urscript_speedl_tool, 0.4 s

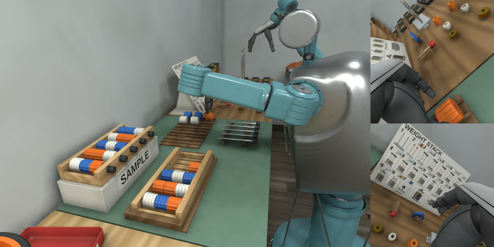R 372 130 1247, 0 100 0, -80 0 60, 96, tips 15 -12 123, 21 106 124, 4 106 125. L 91 378 1110, 0 100 0, -34 0 -94, 29, tips 15 -17 124, 15 -77 125, 6 -44 74. Base. Camera 447, -3 37 93, 100 7 0

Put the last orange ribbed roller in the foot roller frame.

speedl(in_tool([0.000, 0.000, 0.000, 0.00, 0.00, 0.00]), a=5) # right
rq_move(0) # right
set_thumb([0.000, 0.000, 0.000]) # right
set_index([0.000, 0.000, 0.000]) # right
set_middle([0.000, 0.000, 0.000]) # right
speedl(in_tool([-0.002, -0.001, 0.059, 0.00, 0.00, 0.00]), a=5) # left
rq_move(178) # left
set_thumb([0.000, 0.000, 0.000]) # left
set_index([0.000, 0.000, 0.000]) # left
set_middle([0.000, 0.000, 0.000]) # left
set_base([0.000, 0.000, 0.000])
